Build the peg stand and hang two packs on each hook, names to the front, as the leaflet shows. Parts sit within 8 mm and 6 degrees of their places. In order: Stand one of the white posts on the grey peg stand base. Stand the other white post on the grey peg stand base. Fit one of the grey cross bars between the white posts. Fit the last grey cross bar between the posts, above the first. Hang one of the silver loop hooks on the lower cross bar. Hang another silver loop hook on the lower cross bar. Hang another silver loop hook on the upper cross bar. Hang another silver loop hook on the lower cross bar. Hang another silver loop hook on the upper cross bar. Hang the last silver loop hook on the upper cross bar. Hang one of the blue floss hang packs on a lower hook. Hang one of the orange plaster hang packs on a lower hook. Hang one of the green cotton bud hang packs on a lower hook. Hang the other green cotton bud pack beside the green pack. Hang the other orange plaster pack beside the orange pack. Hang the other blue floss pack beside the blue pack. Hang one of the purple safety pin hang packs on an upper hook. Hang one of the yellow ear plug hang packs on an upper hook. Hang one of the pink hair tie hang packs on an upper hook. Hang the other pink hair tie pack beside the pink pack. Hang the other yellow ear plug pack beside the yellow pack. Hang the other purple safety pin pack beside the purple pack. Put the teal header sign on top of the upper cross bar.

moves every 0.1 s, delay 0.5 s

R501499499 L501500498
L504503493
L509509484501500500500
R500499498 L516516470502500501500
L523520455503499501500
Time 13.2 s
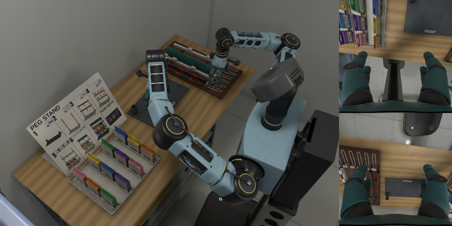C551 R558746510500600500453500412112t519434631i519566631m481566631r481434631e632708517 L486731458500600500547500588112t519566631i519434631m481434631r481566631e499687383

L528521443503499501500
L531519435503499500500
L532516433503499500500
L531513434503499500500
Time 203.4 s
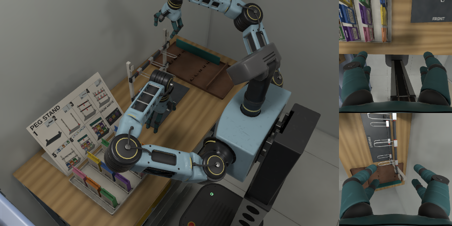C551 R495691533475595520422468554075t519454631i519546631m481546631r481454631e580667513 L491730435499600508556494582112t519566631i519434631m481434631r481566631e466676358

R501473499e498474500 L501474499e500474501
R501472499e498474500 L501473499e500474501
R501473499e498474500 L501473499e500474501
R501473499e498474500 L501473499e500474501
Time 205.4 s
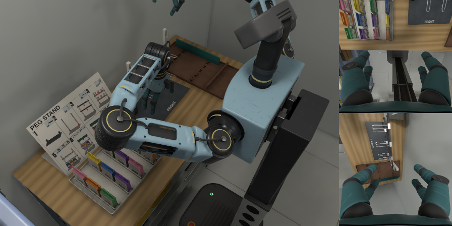C551 R495663528475595519423468555075t519454631i519546631m481546631r481454631e581636514 L487704433499600506557496582102t519559631i519441632m481441632r481559631e465648357

R500556441471495513500e516536519 L451553477t500489500i500511500m500511500r500489500
R500558443469494514500 L451554477498501501500t500489500i500511500m500511500r500489500
R501559443466493516500 L452556478t500488500i500512500m500512500r500488500
R501559444464492517500 L453557479500500502500t500495500i500511500m500511500r500489500
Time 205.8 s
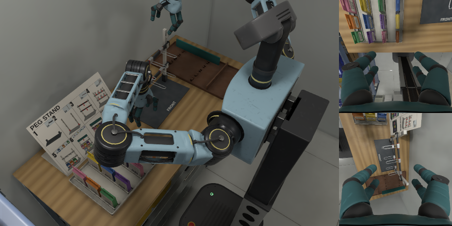C551 R493674506469595507426471561075t519454631i519546631m481546631r481454631e583638516 L472720426502600498560500580075t519545631i519454631m481454631r481546631e463656352

R501559443462491518500 L455559479502499503500t500495500i500506500m500506500r500494500e499519499
R502558443461490519500 L457560479503498503500t500498499i500502499m500502499r500498499
R502556442460489519500 L460560480504498503500t500493498i500507498m500507498r500493498
R503552443462490519500 L464558482504498503500t500499500i500502500m500502500r500498500
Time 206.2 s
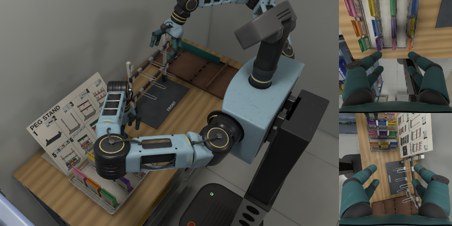C551 R492695483455585472426482565075t519454631i519546631m481546631r481454631e589652523 L453740418503600495561502579046t519530631i519467632m481467632r481533632e462666347

R502543450467492516500 L472550485
R502532461475494513500 L479539489503499502500t500502501
R502519476484497508500 L488523494
L495511497
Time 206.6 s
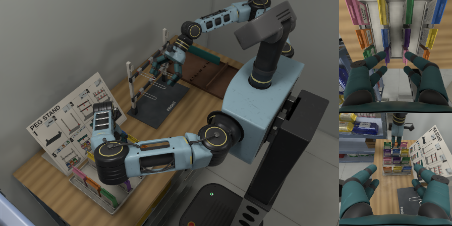C551 R492711466447560440422493562075t519454631i519546631m481546631r481454631e592667526 L440757412502600496560502580036t519525631i519473631m481473631r481527631e462671347

R502502496497500502500
L501500500
hold
hold
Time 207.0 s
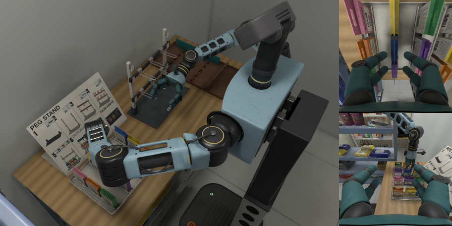C551 R492724450447526419416500555075t519454631i519546631m481546631r481454631e591693523 L431773407501600499559500581033t519524631i519475631m481475631r481525631e462679349

hold
hold
L502499501
hold
hold
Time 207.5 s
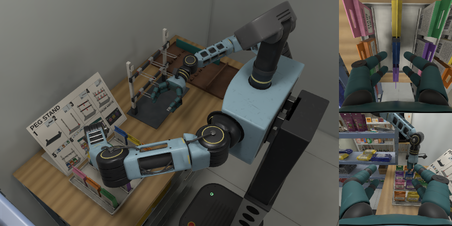C551 R492725448447521418416500554075t519454631i519546631m481546631r481454631e592699521 L430775407500600500558500581033t519525631i519475631m481475631r481525631e462680349

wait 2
L502509499
L503520499
L503528499500501500500
L502530499
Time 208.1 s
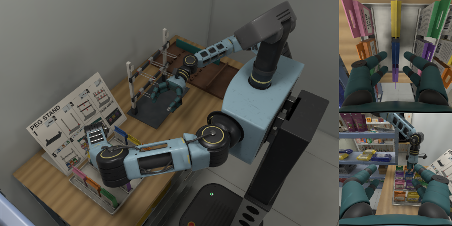C551 R492725448447521418416500554075t519454631i519546631m481546631r481454631e592699521 L430775407500600500558500581033t519525631i519475631m481475631r481525631e462680350

L501529499
L501527499
L501518499
L501509500
hold
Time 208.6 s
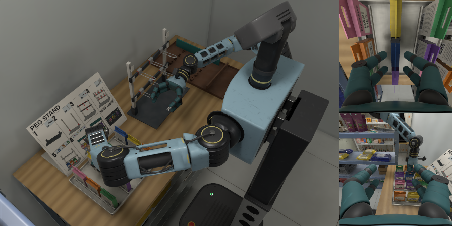C551 R492725448447521418416500554075t519454631i519546631m481546631r481454631e591699521 L430782407500600500559500581033t519525631i519475631m481475631r481525631e462684352

hold
hold
Lt500495500i500506500m500506500r500494500
hold
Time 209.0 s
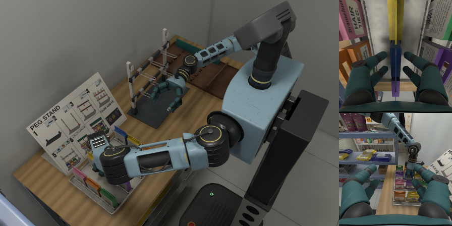C551 R492725448447521418416500554075t519454631i519546631m481546631r481454631e591699521 L430790407501600500559500581033t519525631i519475631m481475631r481525631e463688355

Lt500495500i500506500m500506500r500494500
Lt500495500i500506500m500506500r500494500
Lt500495500i500506500m500506500r500494500
Lt500495500i500506500m500506500r500497500
Lt500497499i500505498m500505498r500495498
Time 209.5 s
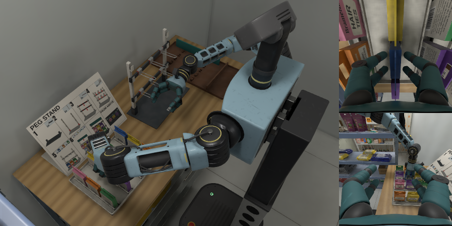C551 R492725448447521418416500554075t519454631i519546631m481546631r481454631e591699521 L430790407500600500559500581031t519524631i519476631m481476631r481524631e463688355

Lt500494497i500510496m500510496r500490496
Li500511495m500511495r500488495
Lr500489496
Lt500494498
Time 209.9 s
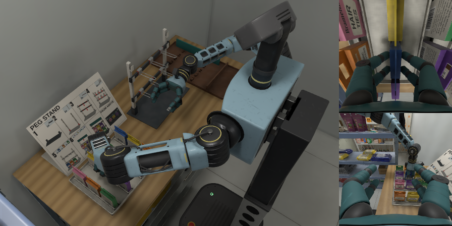C551 R492725448447521418416500554075t519454631i519546631m481546631r481454631e591699521 L430790407500600500559500581019t519517632i519483632m481483632r481518632e463688355

hold
hold
hold
hold
hold
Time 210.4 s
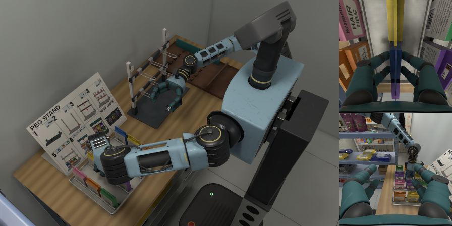C551 R492725448447521418416500554075t519454631i519546631m481546631r481454631e591699521 L430790407500600500559500581017t519517631i519484631m481484631r481517631e463688355

L502494499
L502483499
L501468499
L501454500
L502440500e499471481
L503428501e500467480
L511423505e502465479
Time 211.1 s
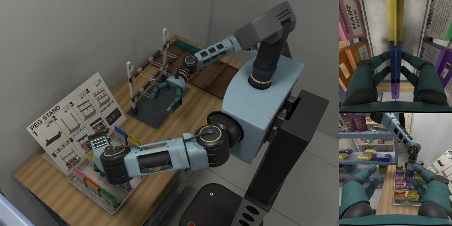C551 R492725448447521418416500554075t519454631i519546631m481546631r481454631e591699521 L430790407500600500559500581017t519517631i519484631m481484631r481517631e463688355

L524424512499500501500
L539429519
L549435523499500502500
L556440526
